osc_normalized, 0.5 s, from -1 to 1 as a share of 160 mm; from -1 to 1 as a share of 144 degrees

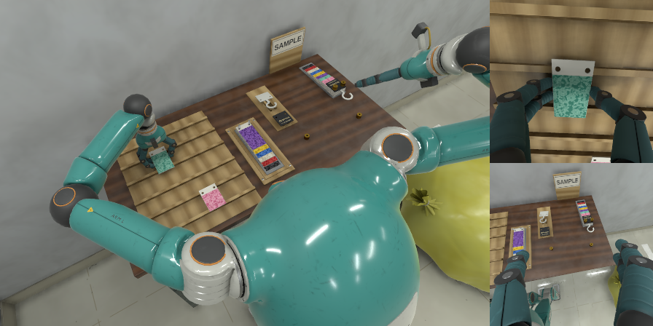R 219 -358 330, 67 -15 -73, -18 -98 4, 126, tips 0 -75 146, 12 74 147, -12 74 147. L 540 203 22, -1 1 -100, -4 -100 -1, 53, tips 0 36 146, 12 -35 147, -12 -35 147. Base. Camera -96 240 811, 49 -28 -83, -53 -85 -3

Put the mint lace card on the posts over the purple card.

[0.000, 0.000, 0.000, 0.000, 0.000, 0.000, -1.00, 0.000, 0.000, 0.000, 0.000, 0.000, 0.000, 0.000, 0.000, 0.000, -0.002, -0.010, 0.193, 0.000, 0.000, 0.000, 0.41, 0.000, -0.022, -0.002, 0.000, 0.018, -0.003, 0.000, 0.019, -0.003, 0.000, 0.000, 0.000]
